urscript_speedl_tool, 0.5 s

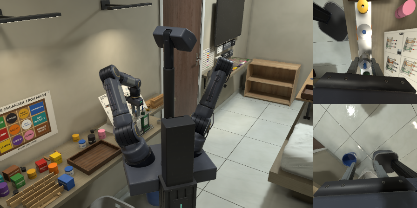R 366 786 1686, 0 100 0, 29 0 -96, 55. L -160 811 1638, -2 100 1, -72 -2 69, 37. Base. Camera 982, -1 41 91, 100 2 0

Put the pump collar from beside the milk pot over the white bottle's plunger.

speedl(in_tool([-0.001, 0.000, 0.000, 0.00, 0.00, 0.00]), a=5) # right
rq_move(127) # right
speedl(in_tool([0.001, -0.008, 0.000, 0.00, 0.00, 0.00]), a=5) # left
rq_move(254) # left
set_base([0.000, 0.000, 0.000])
